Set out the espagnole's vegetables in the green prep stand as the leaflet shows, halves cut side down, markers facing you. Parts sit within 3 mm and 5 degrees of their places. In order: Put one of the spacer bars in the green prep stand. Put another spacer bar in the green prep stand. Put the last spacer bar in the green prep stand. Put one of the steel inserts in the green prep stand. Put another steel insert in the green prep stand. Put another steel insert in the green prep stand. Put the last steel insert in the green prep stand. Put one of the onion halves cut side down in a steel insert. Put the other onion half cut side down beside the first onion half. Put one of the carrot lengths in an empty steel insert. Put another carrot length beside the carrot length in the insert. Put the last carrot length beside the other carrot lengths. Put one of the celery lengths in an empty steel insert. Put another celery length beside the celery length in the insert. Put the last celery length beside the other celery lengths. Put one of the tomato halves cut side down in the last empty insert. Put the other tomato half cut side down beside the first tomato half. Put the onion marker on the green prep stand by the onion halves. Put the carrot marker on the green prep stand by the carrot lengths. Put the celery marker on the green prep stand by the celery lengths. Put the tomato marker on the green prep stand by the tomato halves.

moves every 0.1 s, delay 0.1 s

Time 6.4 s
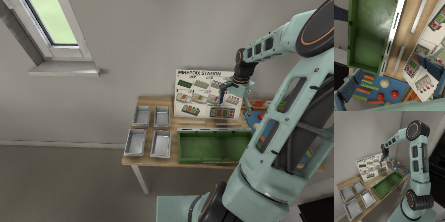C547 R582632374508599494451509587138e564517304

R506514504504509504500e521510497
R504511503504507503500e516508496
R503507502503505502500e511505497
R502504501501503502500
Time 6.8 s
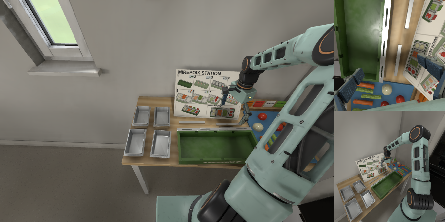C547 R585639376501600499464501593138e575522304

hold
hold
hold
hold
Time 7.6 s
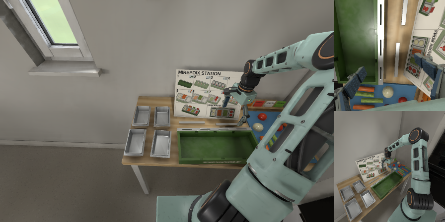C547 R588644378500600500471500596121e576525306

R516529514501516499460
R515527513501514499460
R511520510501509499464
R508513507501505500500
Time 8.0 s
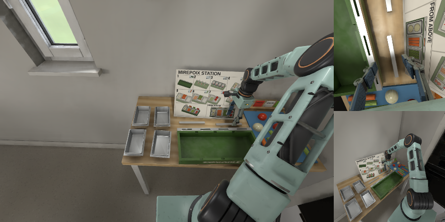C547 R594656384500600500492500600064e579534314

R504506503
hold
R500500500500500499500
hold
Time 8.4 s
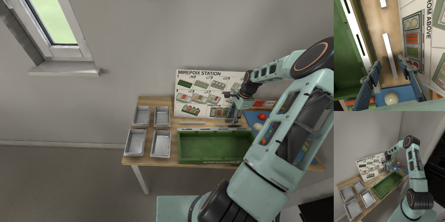C547 R596659385500600501495499600050e581537316

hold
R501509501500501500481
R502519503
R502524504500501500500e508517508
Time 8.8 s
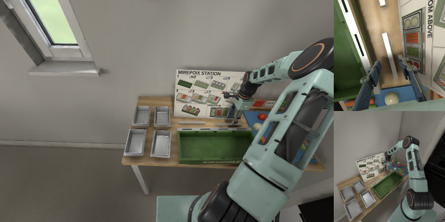C547 R596661386500600500496500600048e581538317

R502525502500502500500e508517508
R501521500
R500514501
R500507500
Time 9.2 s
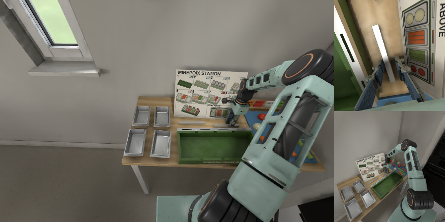C547 R597672387500600500498500600031e583545321

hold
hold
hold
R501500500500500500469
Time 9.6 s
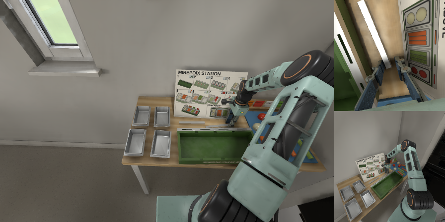C547 R597672387500600500498500600031e583546321

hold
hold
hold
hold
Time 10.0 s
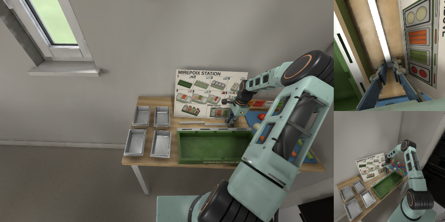C547 R597672387500600500498500600015e583546321

hold
hold
hold
R499490500500499500500
R499479499500497500500
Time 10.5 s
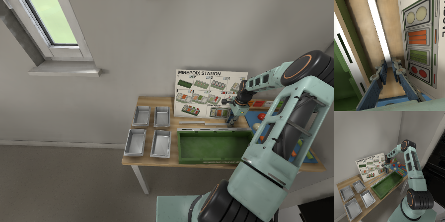C547 R597672386500600500498500600015e583546321

R497469496501490500500
R495466492503482501500
R492468489504477501500
R489473485503475501500
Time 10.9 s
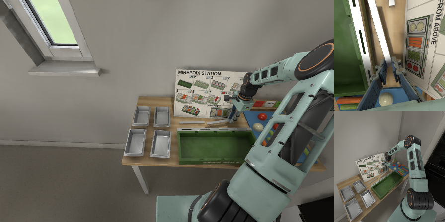C547 R595659384500600504478496597015e582537315

R486479482503473502500
R485484479503473503500e509486470
R484488477503474503500e510489470
R483491476503474503500
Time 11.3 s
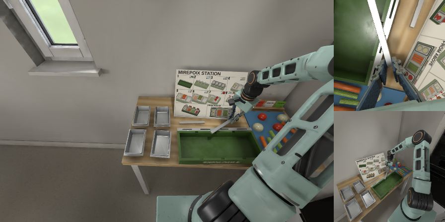C547 R588649374495599509437490577015e584526299

R482495475503473503500
R481497474503473504500
R481499474502473504500
R482500474502474504500
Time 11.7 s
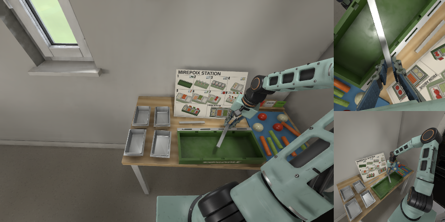C547 R581648364488599510414485549015e587523291

R482502474502474505500e517507480
R481505474501474505500e518510482
R481510474500476504500
R482514476500481503500
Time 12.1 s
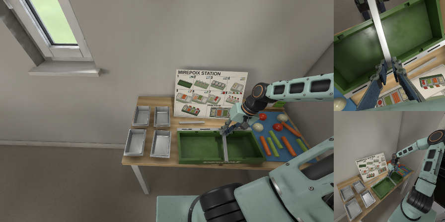C547 R573649353479598506403479512015e592525282

R489516484500490502500
R495516492500497501500
R498510498499499501500
hold
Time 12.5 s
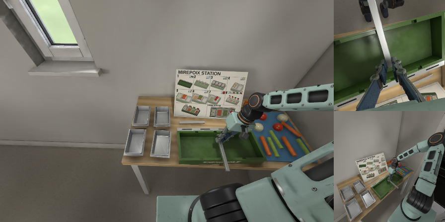C547 R569656346476597503403476498015e596528281

hold
hold
hold
R498500507500500497500
R495500515499500493500
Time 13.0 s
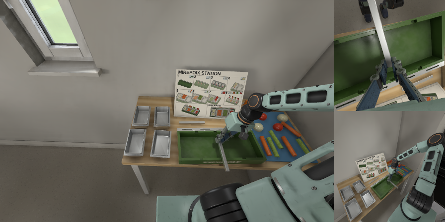C547 R569656347476597503403476498015e597529282

R493500521498500489500
R492500524498500486500
R493499524499500487500
R493500522500500490500e478497527
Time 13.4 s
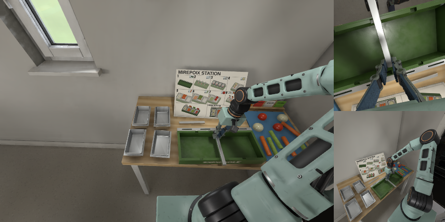C547 R566656355490600501400490499015e587525294

R496504515500500494500e489502518
R498507506e497505510
R499505502
hold
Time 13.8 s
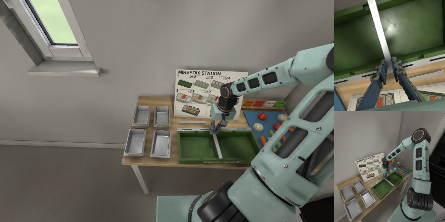C547 R564658362500600500400500499015e581525303

hold
hold
R500501500
R500503500
R500504500
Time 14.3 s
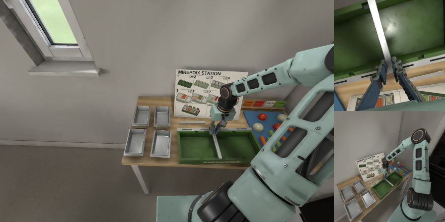C547 R564659362500600500400500499015e581526303

hold
R499501500
hold
hold
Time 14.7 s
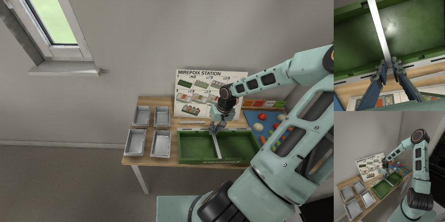C547 R564659362500600500400500499015e581526304

hold
R500500500500500500517
hold
hold
hold
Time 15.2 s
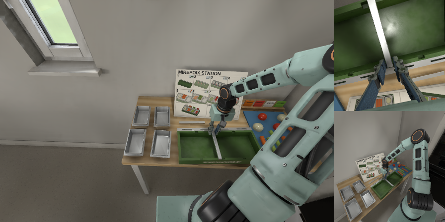C547 R564659362500600500400500499032e581526304

R500500499
R500498494
R500495488
R501495480
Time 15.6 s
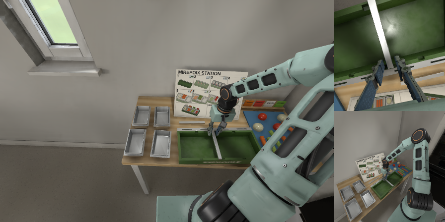C547 R564658359500600500400500499032e580524302

R501498474
R501500471
R501500472
R500502479e500495490
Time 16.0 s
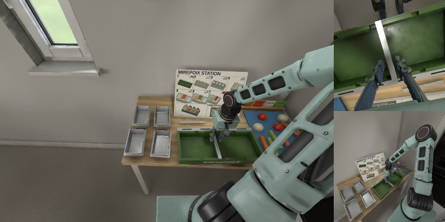C547 R564658349500600501400500499032e578520297

R500505487
hold
R500501499
hold
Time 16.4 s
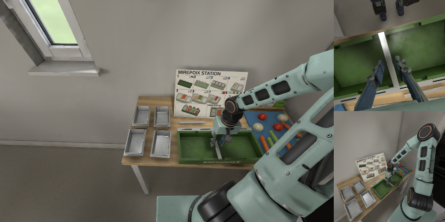C547 R564659344500600501400500498032e578519294

hold
R500500500500500500468
hold
hold
hold
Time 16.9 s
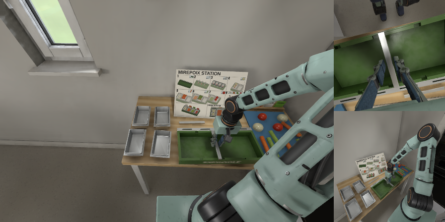C547 R564659344500600500400500499021e578519294

hold
hold
hold
hold
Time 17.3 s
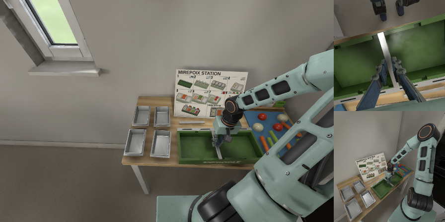C547 R564659344500600500400500499015e578519294

R501496500500500502500
R503492500501500505500
R506494501501500510500
R510497502502500514500
